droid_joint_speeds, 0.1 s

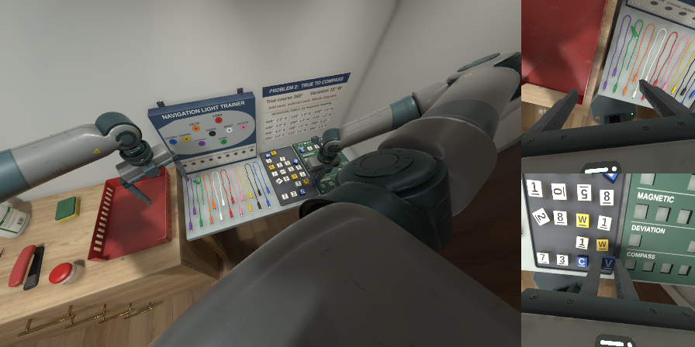R joints 50 96 -98 123 62 -48 65, 268 -543 61, 0 1 -100, -45 -89 0, 25. L joints 86 14 -95 98 -95 84 -95, 559 -21 223, 0 0 -100, 0 -100 0, 128. Torso joints 856. Base. Camera 108 -52 751, 43 -39 -81, -67 -74 0

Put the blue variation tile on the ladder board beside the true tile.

[0.10, -0.17, 0.24, -0.63, 0.57, -0.17, -0.72, 1.00, 0.00, 0.01, 0.00, 0.01, 0.00, 0.00, 0.01, 0.00, 0.000, 0.000, 0.000, 0.00]
